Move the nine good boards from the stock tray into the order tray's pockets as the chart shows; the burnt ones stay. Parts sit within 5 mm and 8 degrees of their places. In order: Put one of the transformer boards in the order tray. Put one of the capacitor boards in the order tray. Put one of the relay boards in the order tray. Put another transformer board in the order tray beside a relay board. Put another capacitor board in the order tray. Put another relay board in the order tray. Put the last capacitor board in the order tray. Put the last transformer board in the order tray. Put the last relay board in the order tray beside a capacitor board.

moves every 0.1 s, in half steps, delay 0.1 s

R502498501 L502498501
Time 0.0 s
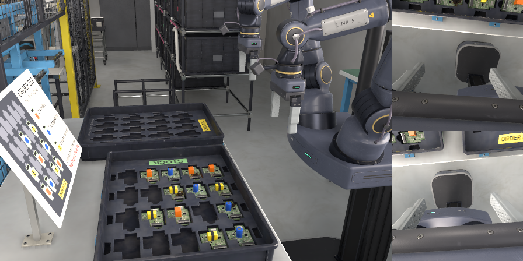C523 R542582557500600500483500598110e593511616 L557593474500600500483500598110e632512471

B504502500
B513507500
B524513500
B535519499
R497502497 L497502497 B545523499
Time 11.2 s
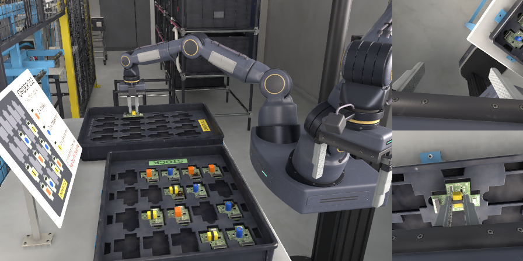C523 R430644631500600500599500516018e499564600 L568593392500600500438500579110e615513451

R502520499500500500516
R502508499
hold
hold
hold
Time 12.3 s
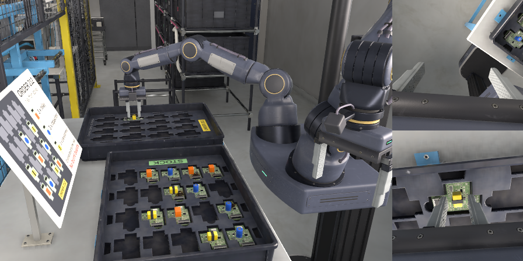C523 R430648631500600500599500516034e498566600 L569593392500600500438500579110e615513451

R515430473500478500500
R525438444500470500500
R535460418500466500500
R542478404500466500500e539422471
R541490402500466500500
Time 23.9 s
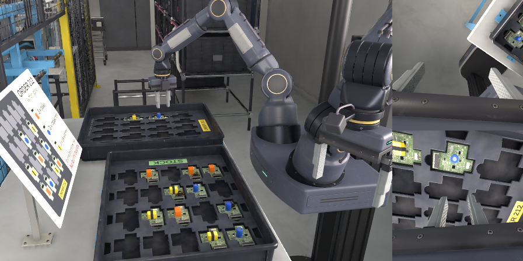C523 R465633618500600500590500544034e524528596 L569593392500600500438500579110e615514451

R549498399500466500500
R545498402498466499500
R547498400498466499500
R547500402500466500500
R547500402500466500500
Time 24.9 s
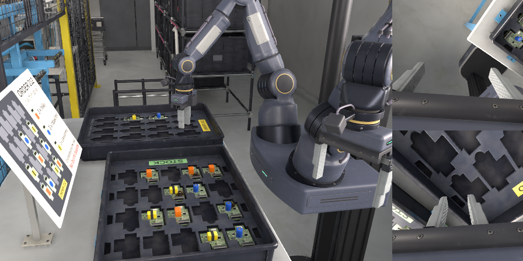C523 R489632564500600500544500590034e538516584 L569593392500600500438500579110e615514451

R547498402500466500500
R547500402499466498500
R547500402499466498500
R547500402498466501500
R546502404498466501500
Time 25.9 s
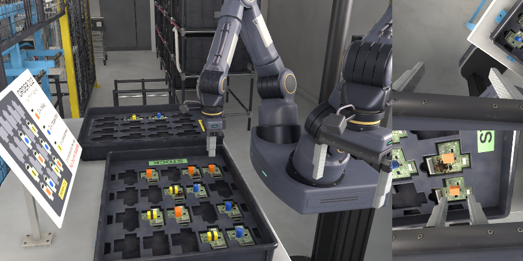C523 R512636514500600501486499599034e532517560 L569593392500600501438500579110e615514451

hold
hold
hold
hold
R501500504
R500500506
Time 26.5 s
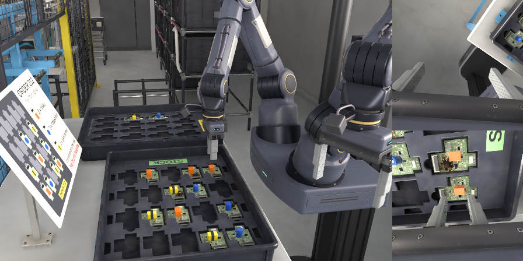C523 R512637512500600500483500599034e531518559 L569593392500600501438500579110e615514451

hold
hold
hold
R501518502
R501536504
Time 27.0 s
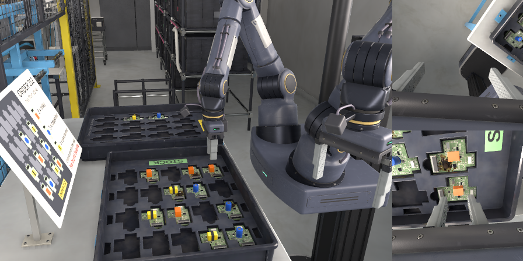C523 R512637513500600500483500599034e531518559 L569593392500600501438500579110e615514451

R501542502
R502540501
R501530502
R501520502
R501508502
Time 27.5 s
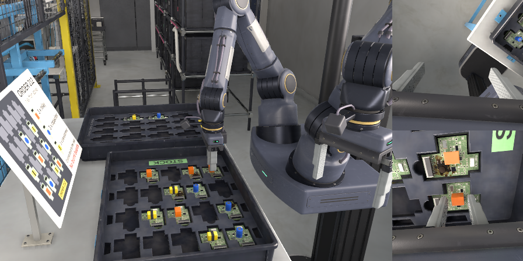C523 R512648513501600500483500599034e526522552 L569593392500600501438500579110e615514451

hold
hold
R502500501501500502480
hold
R501498502500500500500
R501498502
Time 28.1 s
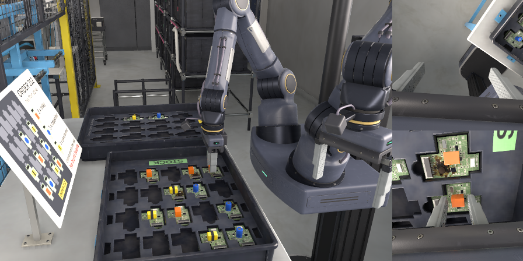C523 R512649513500600500483500599031e526522550 L569593392500600501438500579110e615514451

hold
hold
R501500502500500500492
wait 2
R502486501
R501468504500502500500
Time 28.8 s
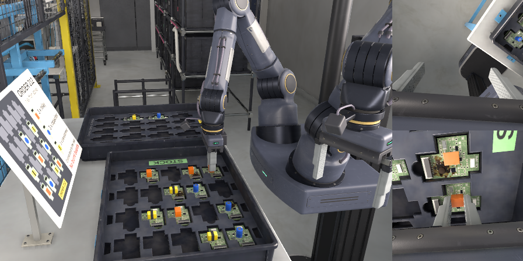C523 R512648513500600500483500599020e526522550 L569593392500600501438500579110e615514451

R499444509500510500500e525476549
R498424520500520500500e537470566
R492428549500528500500
R484444576500532500500
R479466596500534500500
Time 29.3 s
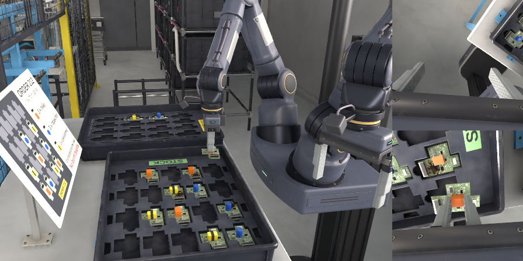C523 R511633518500600500497500600020e534516564 L569593392500600501438500579110e615513451

R478486605500534500500
R477496610500536500500
R477500608502536499500
R477500608502534499500
R477500608500534500500
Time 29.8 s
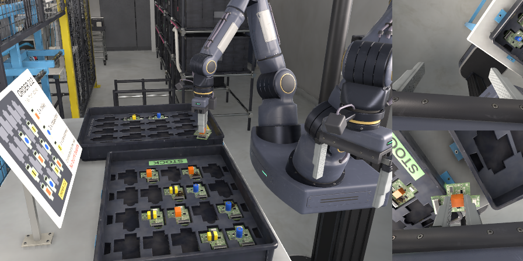C523 R505629546500600500530500595020e545513582 L569593392500600501438500579110e615513451

R477500608500534500500
R475498608502534501500
R475498608502534501500
R476500606502534499500
R477500608500536500500
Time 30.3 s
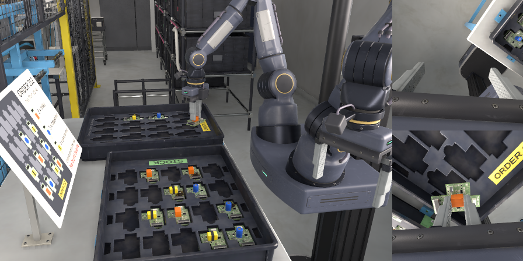C523 R498629579500600500562500579020e550513590 L569593392500600501438500579110e615513451

R475500608501536502500
R477500608502534501500
R478500605502532499500
R476498606500534500500
R476500606500534500500
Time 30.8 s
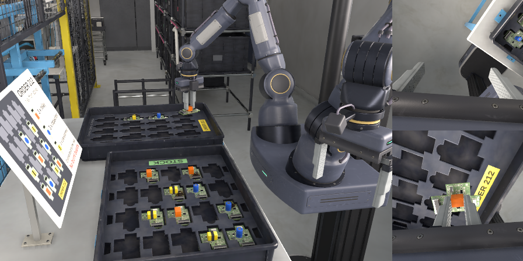C523 R492629606500600500582500557020e546516593 L569593392500600501438500579110e615513451

R476504606500534500500
R476508606502534501500
R480520592502532501500
R485532574500528500500
R491534547500520500500
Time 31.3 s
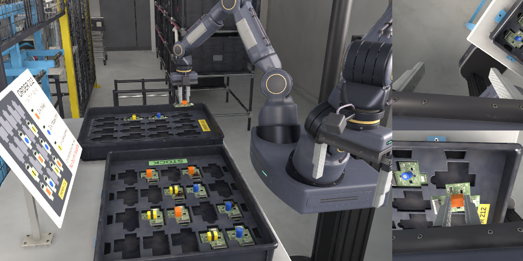C523 R486632634500600500596500527020e534523599 L569593392500600501438500579110e615513451

R496528520501512502500
R499514504
hold
hold
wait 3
R503498497
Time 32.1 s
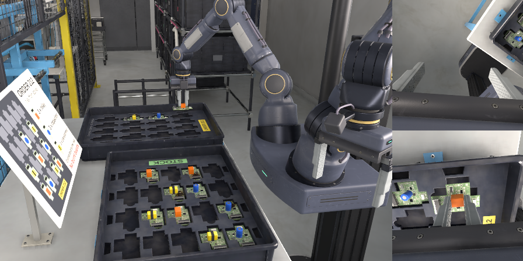C523 R484638641500600500598500517020e529528602 L569593392500600500438500579110e615513451

hold
R501498498
hold
hold
R501516502
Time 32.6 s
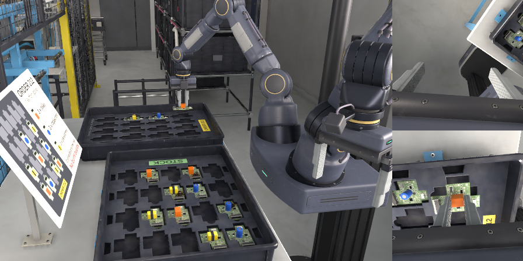C523 R484638640500600500598500517020e529528602 L569593392500600500438500579110e615513451

R501534502
R501542502
R502538499
R502528499
R502518499502502499514
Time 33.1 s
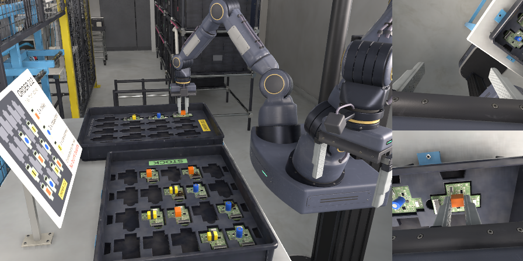C523 R484647640500600500598500517020e525532604 L569593392500600500438500579110e615513451

hold
R500500500500500500500
hold
R502500499
hold
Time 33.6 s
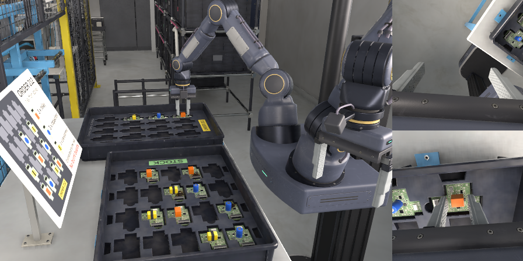C523 R484648640500600500599500517034e523533604 L569593392500600500438500579110e615513451

hold
hold
R502486499
R501470498500498500500
R500448487500492500500
R500432473500484500500
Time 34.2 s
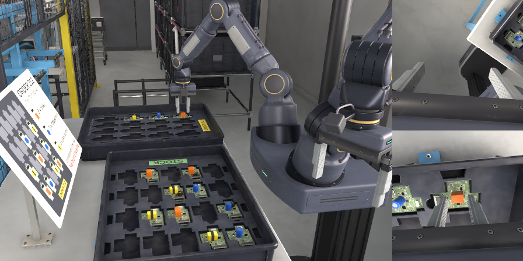C523 R484644640501600500598499518034e525531603 L569593392500600500438500579110e615513451

R499438442500480500500
R496456413500478500500
R495478397500476500500
R495494397500476500500
R494498393498474501500
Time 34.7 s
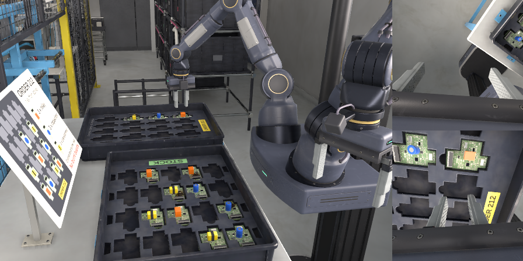C523 R483633619500600500593500538034e534521595 L569593392500600500438500579110e615513451

R496498392498476501500
R497498394500478500500
R495500395500476500500
R494500393500474500500
R494500393500476500500
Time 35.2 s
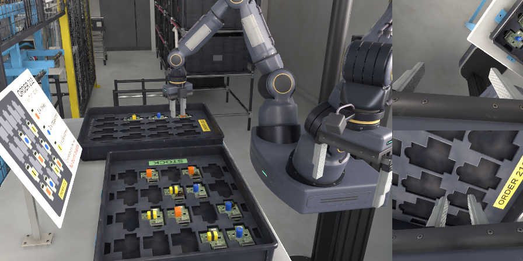C523 R481633593500600500583500556034e536518588 L569593392500600500438500579110e615513451

R494498393498476499500
R495498395498476499500
R495500395500476500500
R495500395500476500500
R495498395498476501500
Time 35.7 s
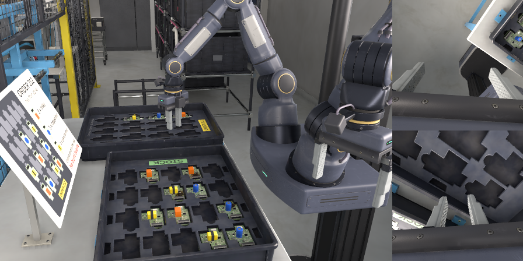C523 R479633560500600501565499576034e531518577 L569593392500600500438500579110e615513451

R497498396498476501500
R495500397500476500500
R494500393500476500500
R495498397498476501500
R495498397498476501500
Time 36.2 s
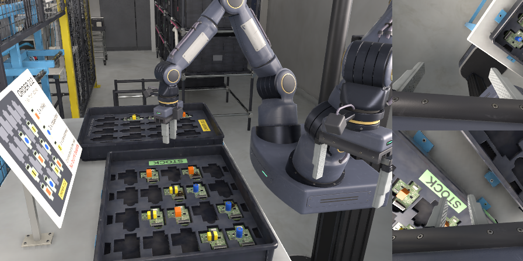C523 R477633530500600501546499589034e525521563 L569593392500600500438500579110e615513451

R495498397500476500500
R495500395498476501500
R495500395498476501500e478530448
R495498395500476500500
R495498395500476500500
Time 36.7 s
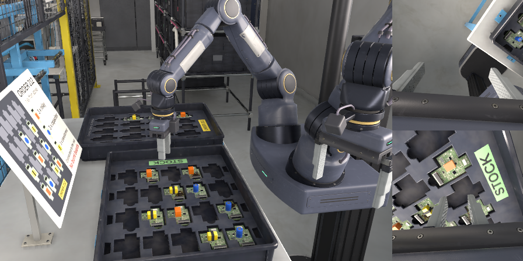C523 R475633504500600500527500596034e520527548 L569593392500600501438500579110e615514451

R495498397498476501500
R495498397498476501500
R495500397498476501500
R495502395498476501500
R494504397499476502500
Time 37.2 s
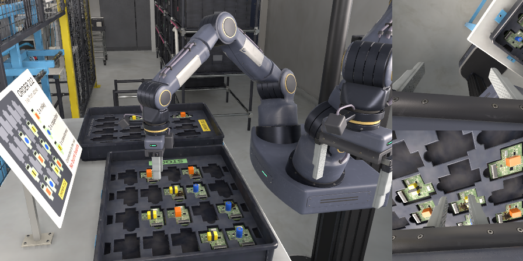C523 R473633471501600500502500600034e516540530 L569593392500600500438500579110e615514451

R496508405499478502500
R496514420498482501500
R498518446498486501500
R499518475498492501500
R500510492
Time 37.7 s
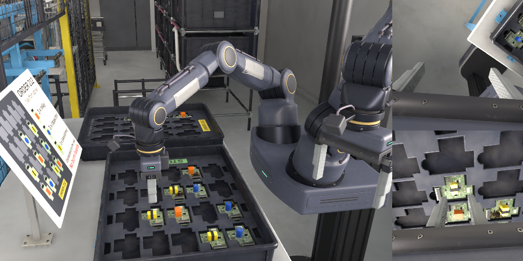C523 R471636451500600500485500599034e515558513 L569593392500600501438500579110e615514451

hold
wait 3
R501498504
R502496506
hold
hold
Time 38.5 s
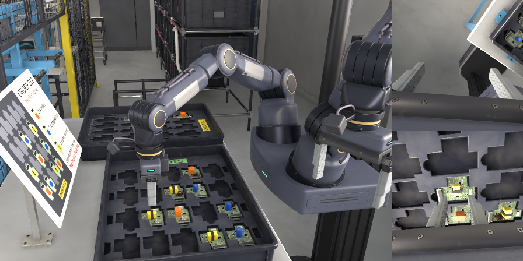C523 R471637450500600500484500599034e515559512 L569593392500600501438500579110e615514451

R501498502500498500500
hold
R501508502
R499526498
R499538498
